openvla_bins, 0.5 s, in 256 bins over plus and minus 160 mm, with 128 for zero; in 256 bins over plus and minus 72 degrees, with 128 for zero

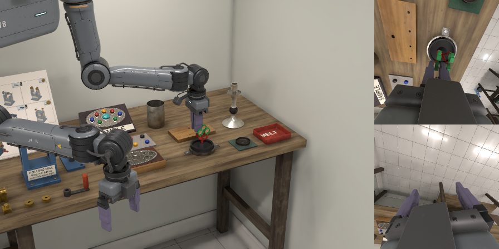R -173 239 1383, 1 89 46, -61 37 -70, 94. L 36 9 1984, 1 89 46, 43 41 -80, 16. Base. Camera 1009, -1 -89 -46

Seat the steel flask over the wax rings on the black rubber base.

128 128 128 128 128 128 255 102 92 148 128 106 117 149 128 128 128
